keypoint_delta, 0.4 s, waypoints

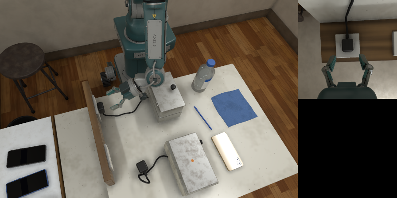R -101 713 367, -82 50 -28, 32 0 -95, 56. Base. Camera 838, 6 88 47, 100 -7 0

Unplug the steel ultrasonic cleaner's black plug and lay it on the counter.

R464526488 B500500500
